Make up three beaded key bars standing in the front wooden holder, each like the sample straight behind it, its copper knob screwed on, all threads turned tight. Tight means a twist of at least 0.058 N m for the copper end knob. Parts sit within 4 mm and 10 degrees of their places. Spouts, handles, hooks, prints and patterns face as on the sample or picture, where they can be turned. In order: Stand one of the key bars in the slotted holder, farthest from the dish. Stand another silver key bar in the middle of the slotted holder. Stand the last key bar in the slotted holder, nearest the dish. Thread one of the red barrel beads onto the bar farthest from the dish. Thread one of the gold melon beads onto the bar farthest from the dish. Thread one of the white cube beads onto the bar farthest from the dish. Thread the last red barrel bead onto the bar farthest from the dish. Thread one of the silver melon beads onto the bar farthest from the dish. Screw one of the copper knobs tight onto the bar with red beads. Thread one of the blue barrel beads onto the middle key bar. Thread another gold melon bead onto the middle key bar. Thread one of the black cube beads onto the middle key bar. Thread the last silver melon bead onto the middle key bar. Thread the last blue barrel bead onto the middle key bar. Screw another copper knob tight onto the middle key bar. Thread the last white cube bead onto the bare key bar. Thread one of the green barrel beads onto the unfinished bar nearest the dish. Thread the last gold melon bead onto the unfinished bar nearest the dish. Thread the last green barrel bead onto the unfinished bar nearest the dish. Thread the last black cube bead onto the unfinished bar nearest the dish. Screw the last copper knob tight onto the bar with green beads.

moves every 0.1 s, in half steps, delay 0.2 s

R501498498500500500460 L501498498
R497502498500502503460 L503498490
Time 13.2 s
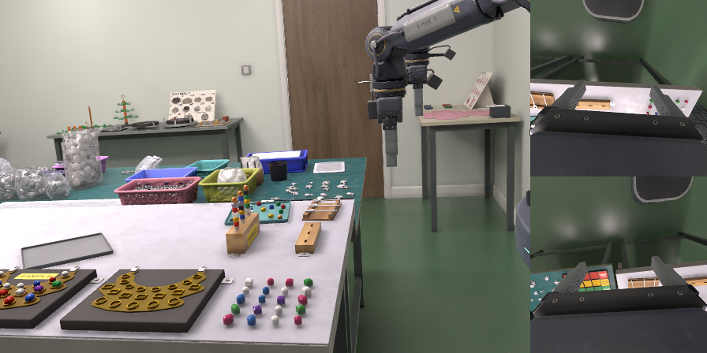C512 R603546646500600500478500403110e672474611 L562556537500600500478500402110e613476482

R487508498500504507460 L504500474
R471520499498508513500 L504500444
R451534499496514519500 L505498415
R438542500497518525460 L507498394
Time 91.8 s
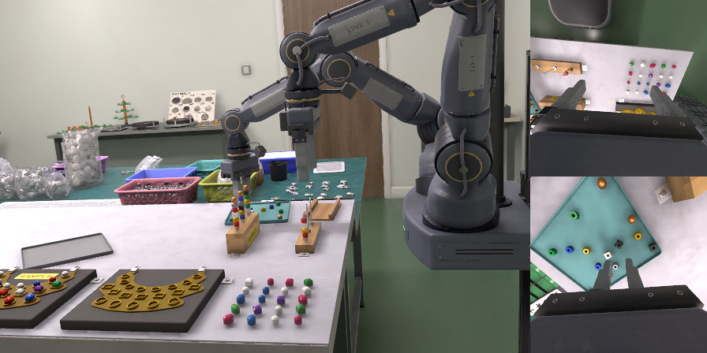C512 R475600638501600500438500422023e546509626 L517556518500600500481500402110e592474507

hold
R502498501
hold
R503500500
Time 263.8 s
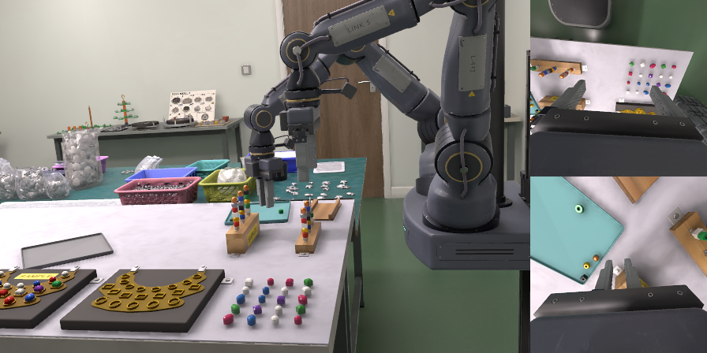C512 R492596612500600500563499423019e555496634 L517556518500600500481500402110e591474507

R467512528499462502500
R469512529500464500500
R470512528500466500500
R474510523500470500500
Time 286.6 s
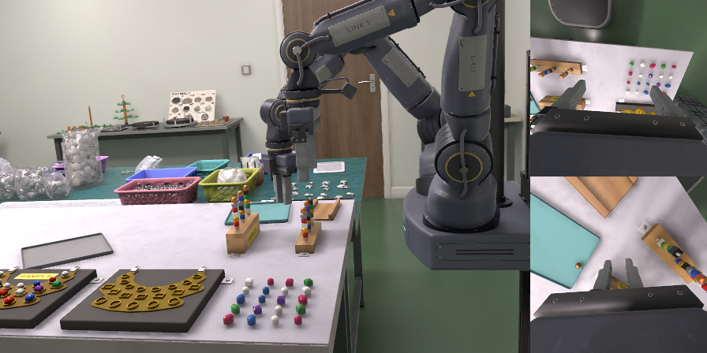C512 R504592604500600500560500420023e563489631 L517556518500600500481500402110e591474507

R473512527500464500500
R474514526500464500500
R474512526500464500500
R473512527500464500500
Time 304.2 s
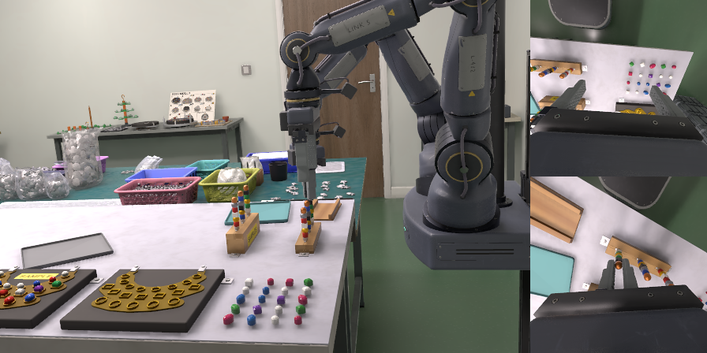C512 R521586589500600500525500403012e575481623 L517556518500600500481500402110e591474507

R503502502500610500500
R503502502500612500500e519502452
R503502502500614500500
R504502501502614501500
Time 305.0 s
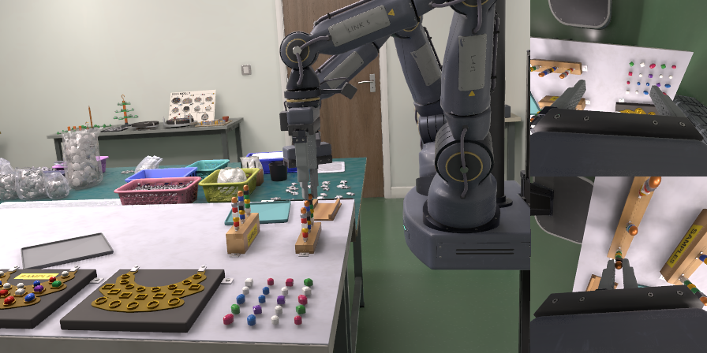C512 R521586589500600500401500484012e583482605 L517556518500600500481500402110e591474507

R503502502500606500500
R503502502500566500500
R503502502500524500500
hold
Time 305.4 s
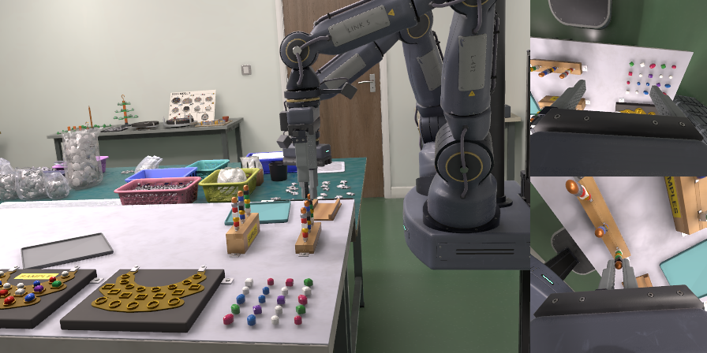C512 R521586589500600500422500562012e586485596 L517556518500600500481500402110e591474507

hold
R504502501500498500510
R504502501500498500507
hold
hold
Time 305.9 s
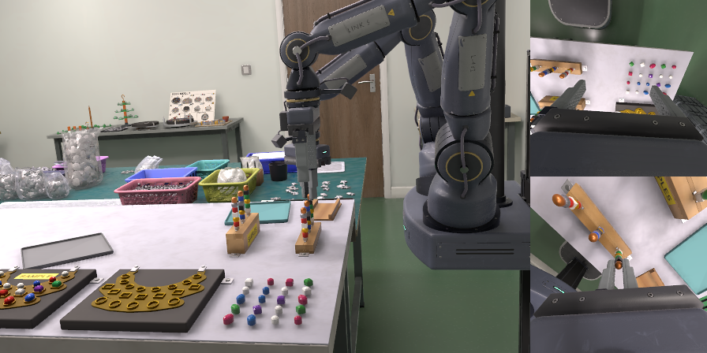C512 R521586589500600500429500570012e587485595 L517556518500600500481500402110e591474507

R503500502500490500500
R502500501500452500500
R502500501500412500500
R502498501500392500500
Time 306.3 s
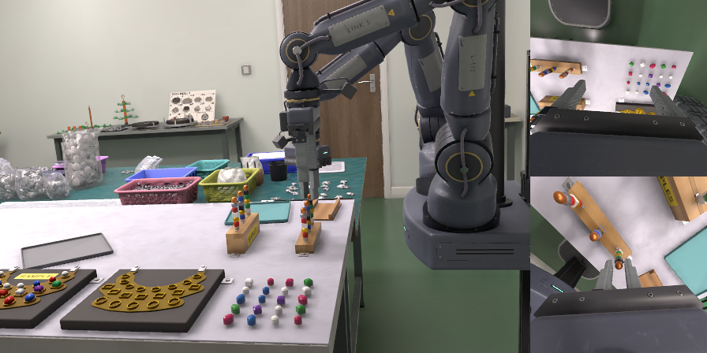C512 R521586589500600500424500565019e587485595 L517556518500600500481500402110e591474507

R503498502500386500500
R503498502500386500500
R502498501500386500500
R502498501500388500500
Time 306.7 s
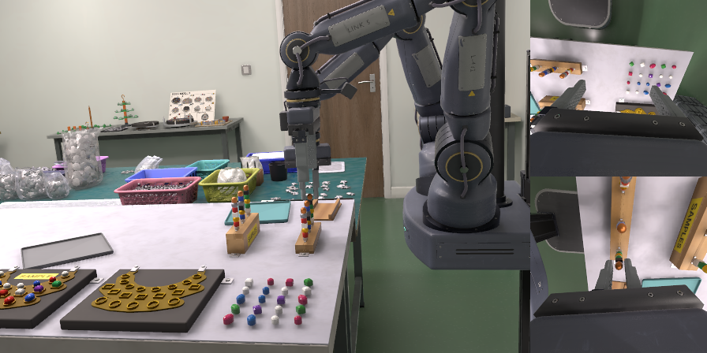C512 R521586589500600500400500492019e583482603 L517556518500600500481500402110e591474507

R502498501500388500500
R503498502498386499500
R503498502498386499500
R502498501500386500500
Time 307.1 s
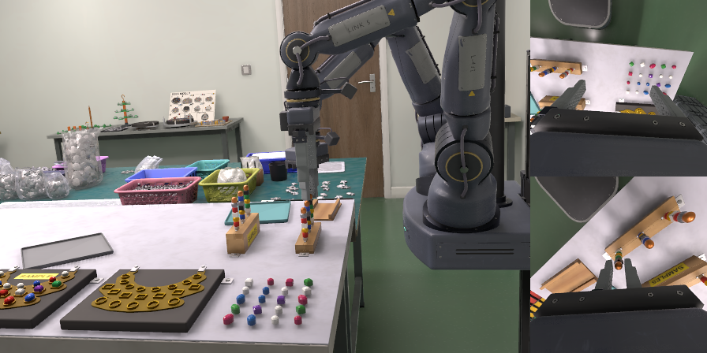C512 R521586589500600500439500421019e579481613 L517556518500600500481500402110e591474507

R502498501500388500500
R502498501500386500500e485504531
R503500502500388500500
R503498502500388500500
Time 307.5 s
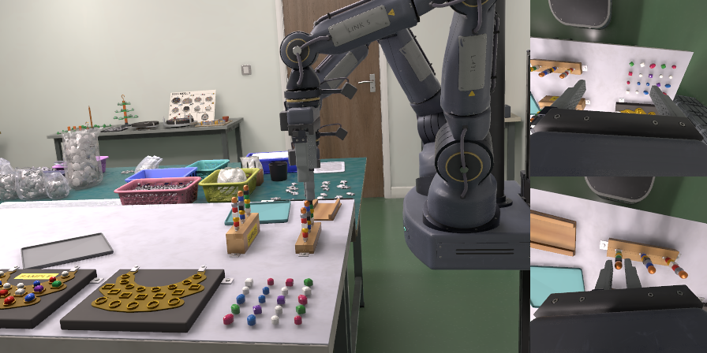C512 R521586589500600500518500402019e575481622 L517556518500600500481500402110e591474507

R502498501498386499500
R502498501498386499500
R502500501500390500500
R503498500499386502500
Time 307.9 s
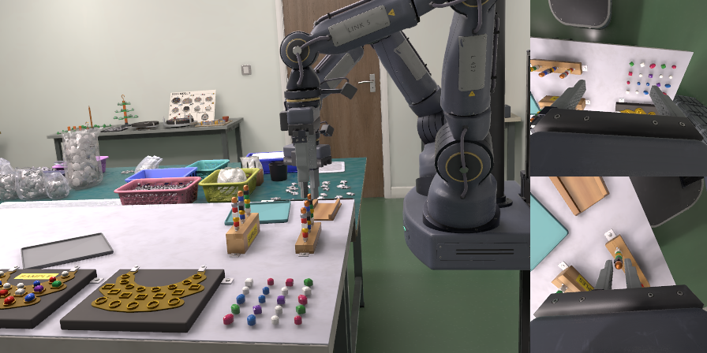C512 R521586589501600500585500447019e571483629 L517556518500600500481500402110e591474507

R502498501499386502500
R503498502500388500500
R503500502500388500500
R502500501500386500500
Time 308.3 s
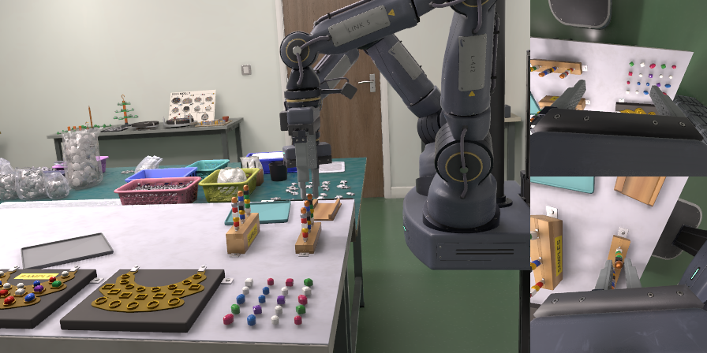C512 R521586589500600500596500527019e568485636 L517556518500600500481500402110e591474507

R502498501500386500500
R502498501500386500500
R502498501500386500500
R503500502500386500500
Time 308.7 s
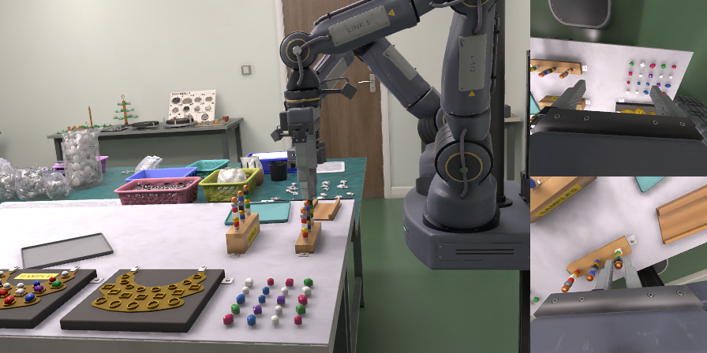C512 R521586589500600500545500589019e564489642 L517556518500600500481500402110e591474507

R503500500500386500500
R503500500498388499500
R502498501498394499500e488518521
R502498501499436502500
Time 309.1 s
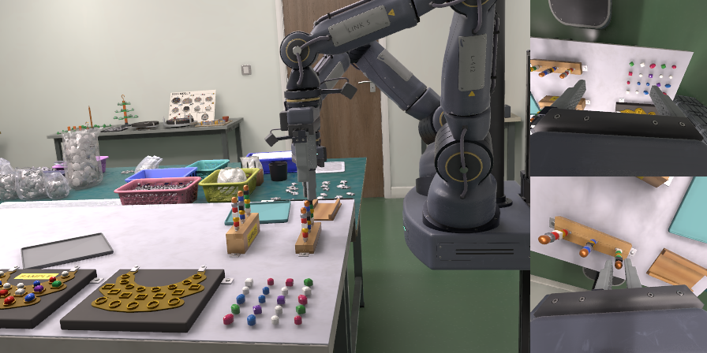C512 R521586589500600500463500593019e560493648 L517556518500600500481500402110e591474507

R503498502499476502500
R503498502500496500500
hold
hold
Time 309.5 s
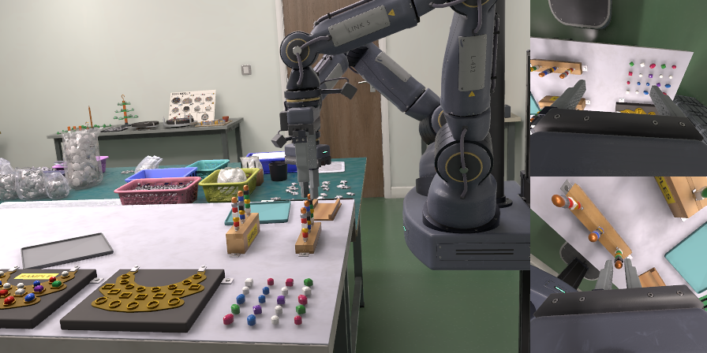C512 R521586589500600500430500571019e558495650 L517556518500600500481500402110e591474507

R503498500500500500487
hold
hold
R502500501
hold
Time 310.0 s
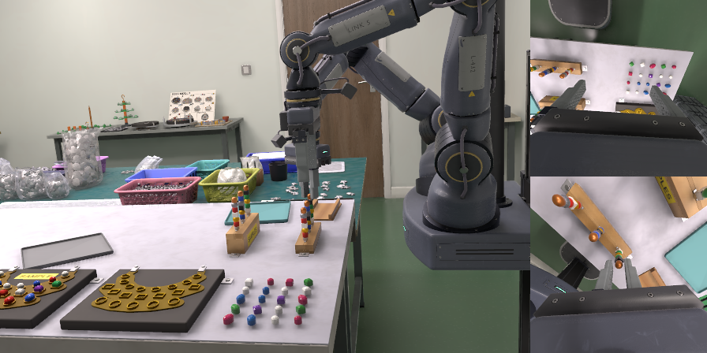C512 R521586589500600500430500571014e558495650 L517556518500600500481500402110e591474507

hold
R502500501500508500500
R502500501500548500500
R502500501500588500500
R502500501502610501500
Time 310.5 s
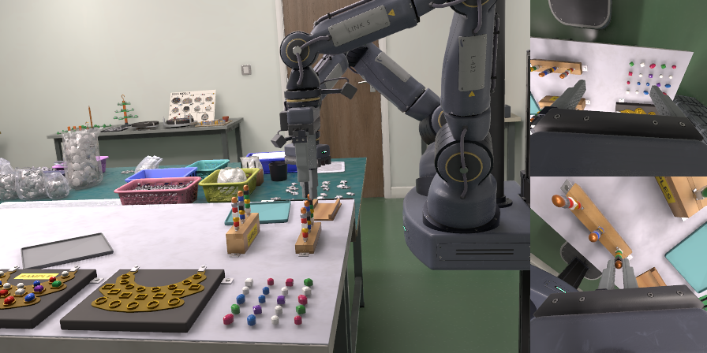C512 R521586589501600500431500573012e558495650 L517556518500600500481500402110e591474507

R502500501502612501500
R502500501500612500500
R503500502500612500500
R503500502502614501500
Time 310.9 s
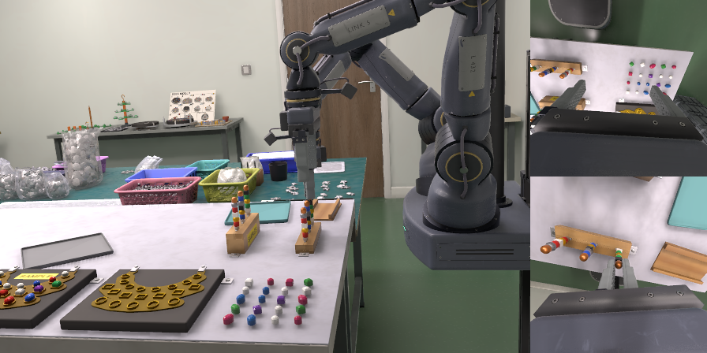C512 R521586589500600500497500600012e561491646 L517556518500600500481500402110e591474507

R503500502502614501500
R502502501500612500500
R502502501500612500500
R502502501500614500500
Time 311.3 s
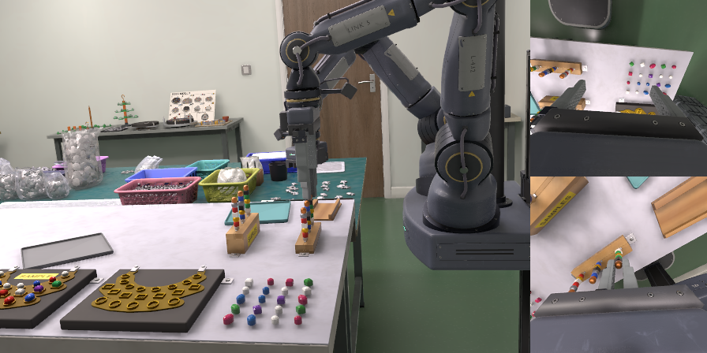C512 R521586589500600500572500569012e565487640 L517556518500600500481500402110e591474507

R503502502500614500500
R503502502500614500500
R503502500500612500500
R503502500500612500500
